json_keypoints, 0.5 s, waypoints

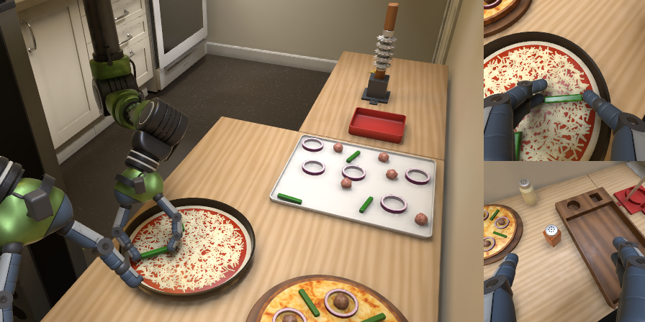R 472 -453 1026, 58 -35 -74, -42 -90 10, 126, tips 0 -75 146, 12 74 147, -12 74 147. L 403 -181 835, 43 -49 -76, -83 -55 -11, 51, tips 0 35 145, 12 -31 146, -12 -36 147. Base. Camera 741 -688 1439, -26 78 -57, 95 32 0
{"right": {"points": [402.8, -411.9, 1115.2, 502.5, -387.4, 1019.3, 441.7, -519.4, 1033.6], "thumb": [0.0, -74.9, 145.6], "index": [11.5, 73.7, 146.7], "middle": [-11.5, 73.6, 146.7]}, "left": {"points": [351.5, -121.7, 925.3, 373.5, -200.8, 830.9, 432.4, -161.3, 838.4], "thumb": [0.0, 34.6, 145.4], "index": [11.5, -31.3, 145.9], "middle": [-11.5, -36.2, 146.8]}, "base": [0.0, 0.0, 0.000]}

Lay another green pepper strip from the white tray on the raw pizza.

{"right": {"points": [402.7, -411.9, 1115.1, 502.5, -387.5, 1019.2, 441.7, -519.5, 1033.6]}, "left": {"points": [376.4, -102.4, 958.1, 398.6, -183.5, 863.0, 464.1, -133.5, 871.7], "thumb": [0.0, 40.0, 145.4], "index": [11.5, -39.3, 146.9], "middle": [-11.5, -39.1, 146.8]}}
